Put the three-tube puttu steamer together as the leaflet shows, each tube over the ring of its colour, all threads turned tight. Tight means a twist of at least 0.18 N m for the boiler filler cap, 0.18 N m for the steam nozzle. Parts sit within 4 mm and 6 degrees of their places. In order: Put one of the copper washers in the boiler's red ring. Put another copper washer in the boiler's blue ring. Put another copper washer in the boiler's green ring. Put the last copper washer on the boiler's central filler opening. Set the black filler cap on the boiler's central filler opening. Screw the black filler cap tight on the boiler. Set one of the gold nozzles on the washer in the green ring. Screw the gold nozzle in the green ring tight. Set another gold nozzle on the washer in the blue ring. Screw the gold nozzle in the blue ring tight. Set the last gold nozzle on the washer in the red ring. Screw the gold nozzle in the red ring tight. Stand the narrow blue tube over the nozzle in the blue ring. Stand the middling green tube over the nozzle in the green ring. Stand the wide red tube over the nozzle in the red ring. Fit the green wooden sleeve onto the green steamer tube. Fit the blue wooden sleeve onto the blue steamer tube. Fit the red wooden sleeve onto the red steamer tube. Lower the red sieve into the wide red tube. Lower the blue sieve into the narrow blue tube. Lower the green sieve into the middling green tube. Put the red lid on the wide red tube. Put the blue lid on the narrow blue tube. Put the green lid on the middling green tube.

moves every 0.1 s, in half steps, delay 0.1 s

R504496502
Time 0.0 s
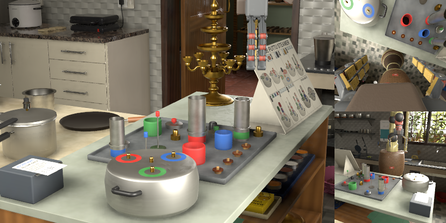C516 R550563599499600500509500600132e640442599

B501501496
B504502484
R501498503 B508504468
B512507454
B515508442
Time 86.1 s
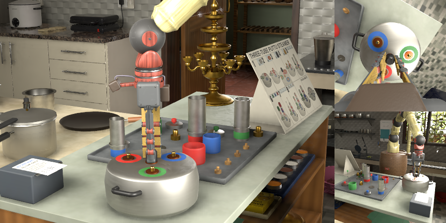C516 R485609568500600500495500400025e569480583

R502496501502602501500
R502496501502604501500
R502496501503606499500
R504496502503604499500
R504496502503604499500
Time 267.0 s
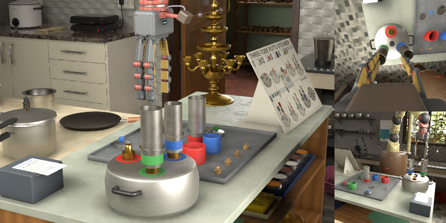C516 R489569566500600500551500586070e584462583

R531504603
R531506603
R531506603
R533508604
R531510603
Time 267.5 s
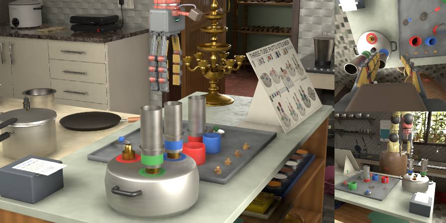C516 R496571594500600500551500586070e591457595

R531510605
R531510605
R531512603
R531514603
R531514603
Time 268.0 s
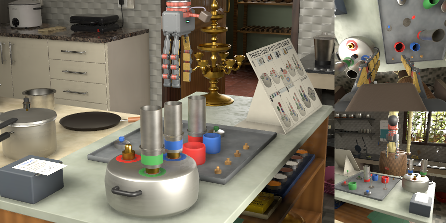C516 R504575622500600500551500586070e594456606

R530514602
R530514602500500500500
R530516602
R531520603
R532524601
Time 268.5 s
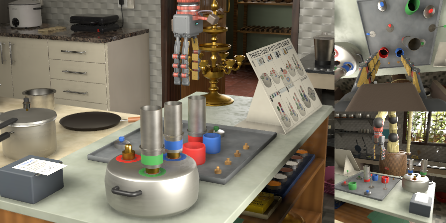C516 R511580649500600499551501586070e595457617

R529526598
R526528586
R522532569
R514528543
R507524518
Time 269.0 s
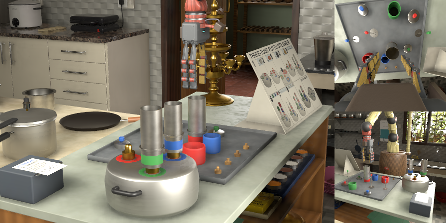C516 R517589672500600499551501586070e594462629

R505516504
R503508499
hold
hold
hold
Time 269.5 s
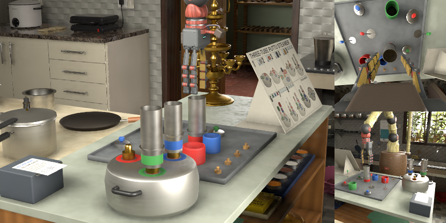C516 R517592673500600500551500586070e592464631

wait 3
R504514500
R504532500
R504552500
R504560502
R504552502
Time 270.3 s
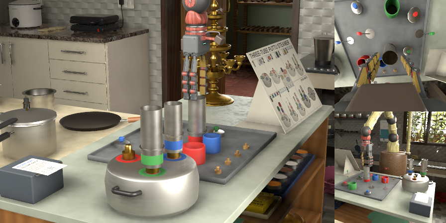C516 R517599673500600500551500586070e590467632

R504534500
R503512499
R505502498
hold
R504498502500500500478
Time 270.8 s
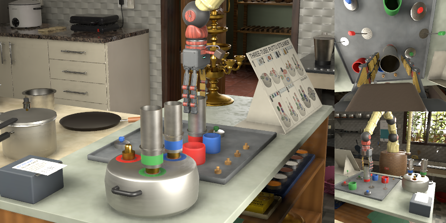C516 R517608673500600500551500586070e587471634

hold
hold
hold
R503496499
hold
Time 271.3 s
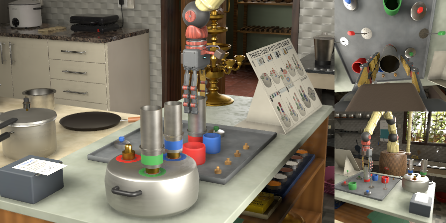C516 R517608673500600500551500586063e587471634

hold
hold
hold
hold
R503478499
